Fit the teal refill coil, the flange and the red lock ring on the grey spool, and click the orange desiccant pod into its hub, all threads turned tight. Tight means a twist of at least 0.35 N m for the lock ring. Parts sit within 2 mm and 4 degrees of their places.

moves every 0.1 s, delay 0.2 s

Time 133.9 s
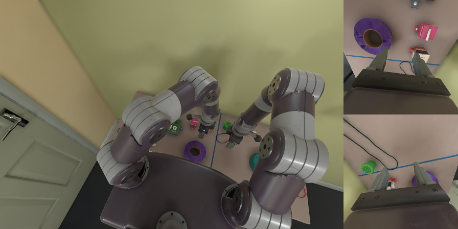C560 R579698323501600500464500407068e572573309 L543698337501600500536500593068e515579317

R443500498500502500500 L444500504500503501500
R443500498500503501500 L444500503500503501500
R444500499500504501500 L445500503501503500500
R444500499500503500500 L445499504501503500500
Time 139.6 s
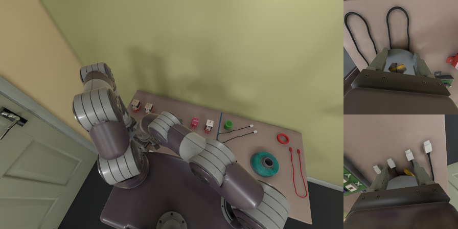C560 R466721324501600499446500416068e496607297 L437719344499600501555499583068e440592336

R500499499500501500500 L499497501
R499499499500502500500 L498494503501501500500
R498499499500503501500 L494494506500503500500
R498499499501503501500 L490496511499505500500
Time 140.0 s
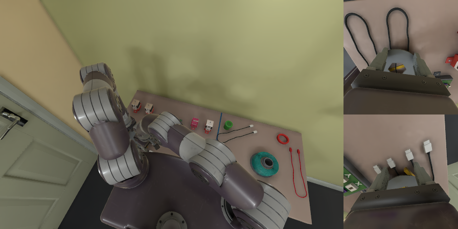C560 R465721324501600499445500417068e496607297 L436718345499600502556499583068e440592336

R498498499501503501500 L489500511499505500500
R498499499500503500500 L493504507500504500500
R498499499500504500500 L497507504500503500500
R499499499501504500500 L500509500500501500500
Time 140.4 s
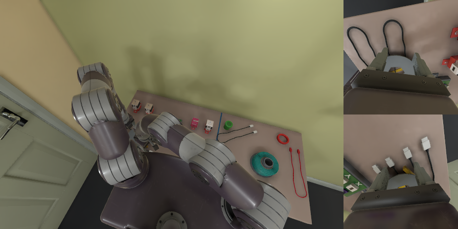C560 R464721324500600500442500419068e495607297 L433717348500600501560500580068e439592336

R499498499 L501506499
L501502498
R500499499500500501500
hold
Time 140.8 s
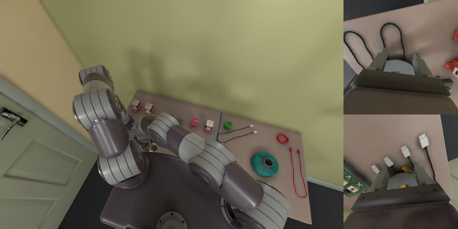C560 R464721324501600500438500422068e495607297 L432721349500600501562500579068e438595336

hold
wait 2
L500499499
L499499500
hold
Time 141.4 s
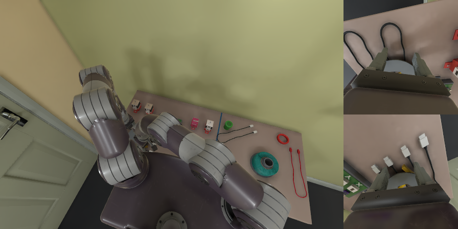C560 R463720324500600500438500422068e495607297 L432721349500600501562500579068e438595336

hold
L501499498
R498499500 L504499497
R496500502 L506499495
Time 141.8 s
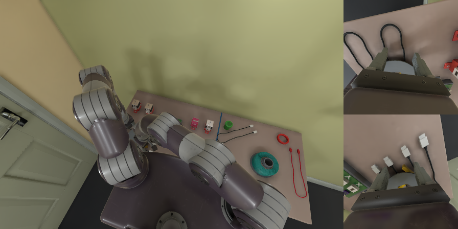C560 R463720324500600500438500422068e495607297 L432721350500600501562500579068e438595336

R495500503 L507499494
R495499504 L507499493
hold
L505500494
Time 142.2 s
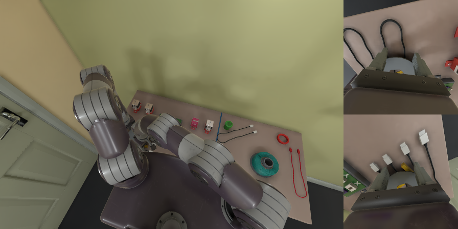C560 R462721325500600500438500422069e495609297 L433721348499600502562499579069e439595336

hold
hold
hold
hold
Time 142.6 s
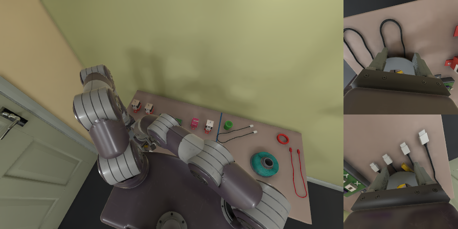C560 R462721325501600499438500422068e495609297 L434721348499600502562499578068e439595336

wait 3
R495496503 L505497494
R495493503 L506494494
R494487504 L506489493e504492494
R493481504 L506485492e506488490
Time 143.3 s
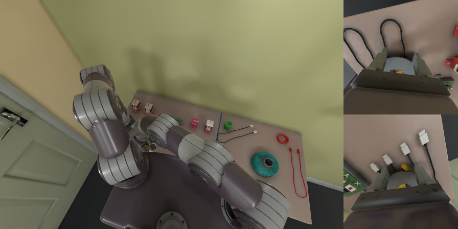C560 R462721325501600499438500422068e495609297 L434720348499600503562499578069e439594336

R493475504e500492499 L506479492e505482492
R493470504 L506475492
R493468504 L506474492
R494469504 L506475492
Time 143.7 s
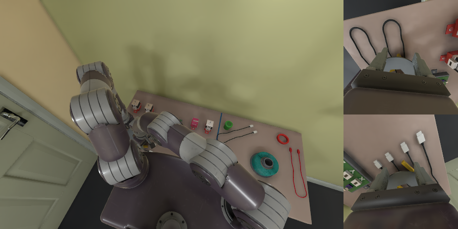C560 R462714325502600498438500422069e496605296 L434713348498600503563499578069e441589333

R494474504 L506480493
R493480504 L506486493
R493488504 L506493493
R493493504
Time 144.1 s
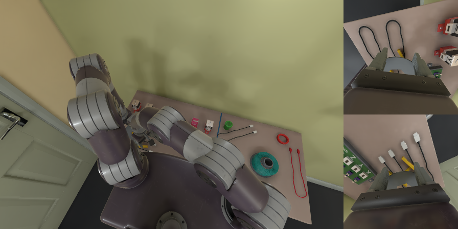C560 R462704325502600498438500422069e497596295 L434703348498600503563499578069e442579330

hold
L506501492
B500499500
B503491500
B507476500
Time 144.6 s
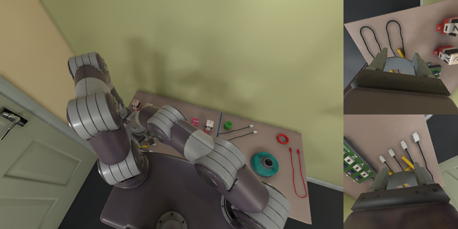C560 R462703325502600498438500422069e497595295 L434702348498600503563499578069e442578329

B510462501
B511457501
B510462500
B507475500
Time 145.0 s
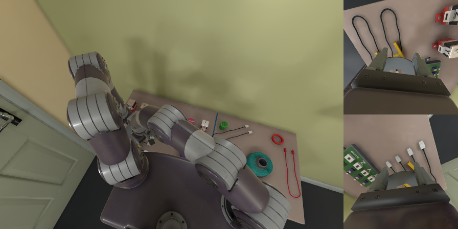C560 R464703325503600498438500422069e501594295 L436702348499600503563498578069e446577329

hold
hold
hold
hold
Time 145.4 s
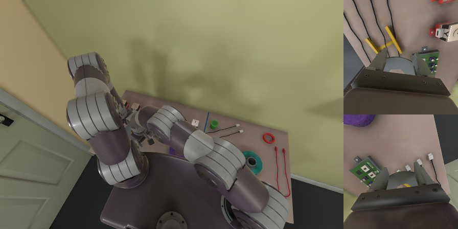C560 R461703325502600498438500422069e495595295 L432702348498600503563499578069e440578329

hold
R498495504502500503500
hold
hold
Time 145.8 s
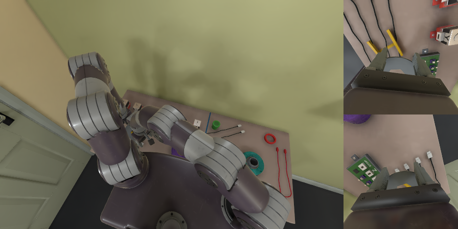C560 R462703325502600498438500422069e497595295 L434702348498600503563499578069e442577329

hold
hold
hold
R501495502502499503500 L513500490
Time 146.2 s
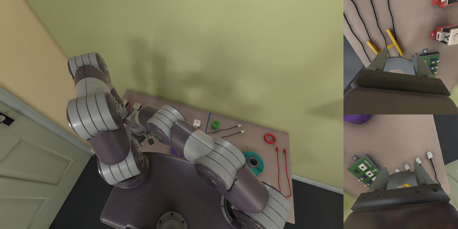C560 R462703325503600498438500422069e497595295 L434702348498600503563499578069e443578329

R509495501502498503500 L520500488498497498500
R521496499502497503500 L532501484498496498500
R532496497502496503500 L542501481498495499500e526499500
R542495495502495503500 L551500479497494499500e536499493
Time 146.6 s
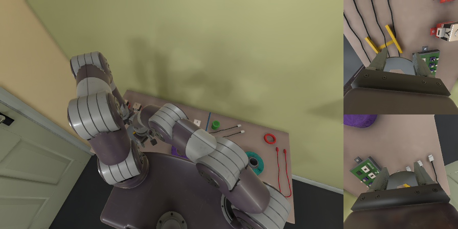C560 R467703324502600498439500421069e498593295 L438702347499600503561498579069e444577330

R547495494502494503500e513487503 L556500477497493499500e542501486
R550496493502494502500 L559500476498493499500e545501485
R549495494502494502500e514488504 L559500476498493499500e545501484
R549495494502493502500e528485506 L559500477498495500500
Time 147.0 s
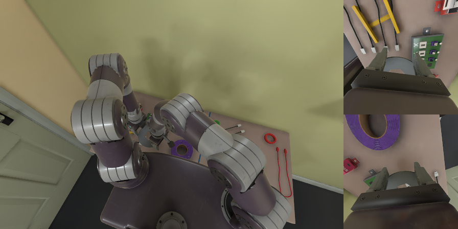C560 R484703321502600498444499417070e506584297 L454701342499600502556498583070e457576327

R548495496502493503500 L559500479498495500500
R548496497502494503500 L559499481499494501500
R548497498503494502500 L559498481499492501500
R550496500504495502500 L564493488499495499500
